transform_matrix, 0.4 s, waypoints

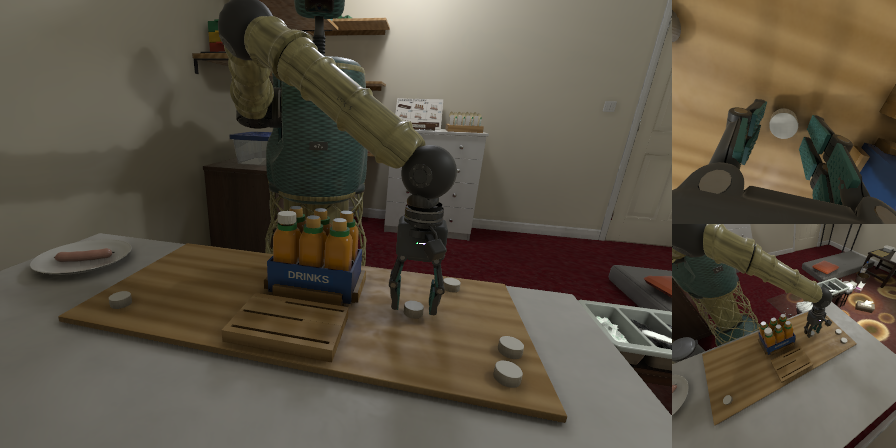R 827 168 47, 0 1 -100, -29 -96 -1, 54. Camera 1374 -22 373, -95 7 -32, 7 100 3
matrix: 0.956 -0.293 -0.002 0.827 -0.293 -0.956 0.006 0.168 -0.003 -0.005 -1.000 0.047; gripper: 0.054

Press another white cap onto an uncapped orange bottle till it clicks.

matrix: 0.956 -0.294 -0.002 0.827 -0.294 -0.956 0.007 0.168 -0.004 -0.006 -1.000 0.036
